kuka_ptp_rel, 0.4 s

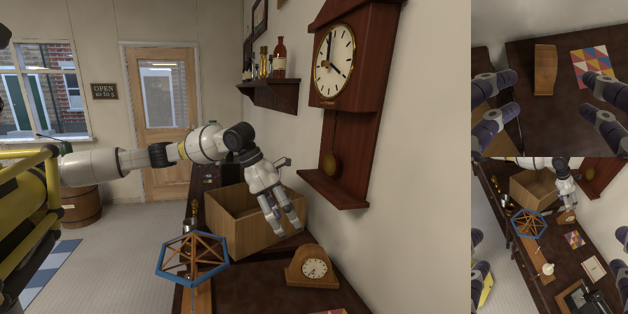R joints 34 111 37 116 -39 84 -99, 332 -412 1475, 64 47 -61, 74 -60 32, 202, tips 29 -117 235, 29 116 235, -29 116 235, -29 -116 235. L joints 95 2 -72 61 -109 80 -53, 940 -118 1046, 43 -27 -86, -38 -92 9, 100, tips 30 63 235, 29 -63 235, -29 -63 235, -29 63 235. Torso joints 527. Camera 568 -714 1479, 28 92 -29, 95 -30 -1

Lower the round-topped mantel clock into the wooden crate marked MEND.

L: PTP_REL {A1 -2.58, A2 -3.57, A3 -2.05, A4 -6.82, A5 -1.74, A6 -4.69, A7 -2.19}
L: GRIP(100.4)
